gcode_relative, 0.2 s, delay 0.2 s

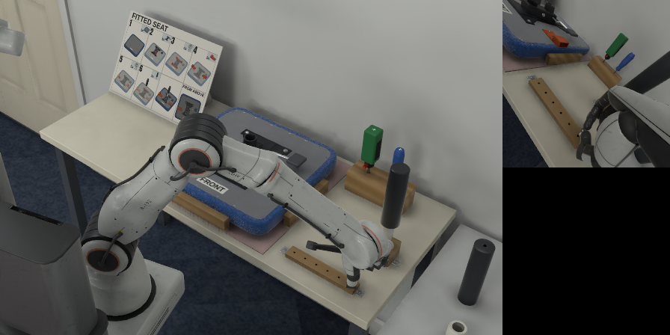R 355 -496 40, 0 -1 -100, 100 9 0, 0, tips 25 54 153, 27 78 156, 9 63 92, -14 59 82, -31 58 75. Base. Camera -748 -687 1298, 71 30 -64, 40 -92 0

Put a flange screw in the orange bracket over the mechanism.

G91 G1 X3.5 Y5.3 Z7.0
